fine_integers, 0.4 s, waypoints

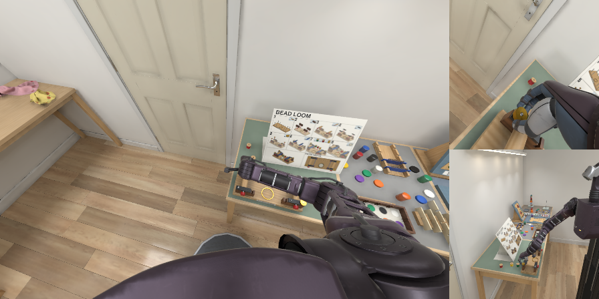R 455 -148 85, -1 1 -100, 95 -32 -1, 19, tips 13 23 104, 20 54 106, 5 55 105, -8 35 47, -18 35 42. Base. Head -8 55. Camera 123 -12 748, 57 -8 -82, -14 -99 0
45500,-14780,8531,-25430,-18266,16,1872,1281,2329,10437,2034,5427,10560,460,5494,10488,-847,3530,4712,-1820,3525,4241,0,0,0,-1406,9593

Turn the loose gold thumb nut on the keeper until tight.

45472,-14829,8752,-22465,-21865,82,2983,1277,1743,10403,2038,6008,10506,456,6060,10426,-762,3496,4712,-1762,3447,4309,0,-17,-1,-1432,9576
